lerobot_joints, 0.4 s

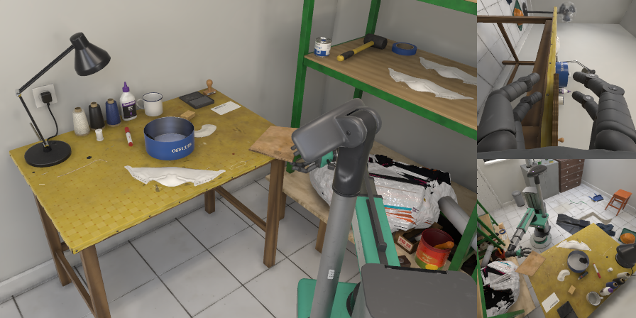R joints -1 92 92 90 -107 -93, 641 244 5, -30 95 0, -4 -1 100, 52, tips 18 -34 146, 18 34 146, -18 35 146, -18 -34 147. Torso joints 436. Camera -809 331 972, 82 8 -56, 11 -99 2
{"j1.pos": -0.8, "j2.pos": 92.3, "j3.pos": 92.3, "j4.pos": 89.8, "j5.pos": -106.7, "j6.pos": -92.6, "grip.pos": 41, "thumb_x.pos": 18.0, "thumb_y.pos": -33.8, "thumb_z.pos": 146.1, "index_x.pos": 18.4, "index_y.pos": 34.0, "index_z.pos": 146.4, "middle_x.pos": -18.4, "middle_y.pos": 34.6, "middle_z.pos": 146.5, "ring_x.pos": -18.4, "ring_y.pos": -34.0, "ring_z.pos": 146.5, "t1.pos": 436.0}

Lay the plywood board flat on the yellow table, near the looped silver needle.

{"j1.pos": 2.8, "j2.pos": 77.7, "j3.pos": 77.7, "j4.pos": 89.8, "j5.pos": -107.4, "j6.pos": -92.6, "grip.pos": 41, "thumb_x.pos": 18.0, "thumb_y.pos": -33.9, "thumb_z.pos": 146.1, "index_x.pos": 18.4, "index_y.pos": 34.5, "index_z.pos": 146.2, "middle_x.pos": -18.4, "middle_y.pos": 34.7, "middle_z.pos": 146.4, "ring_x.pos": -18.4, "ring_y.pos": -34.4, "ring_z.pos": 146.6, "t1.pos": 436.0}
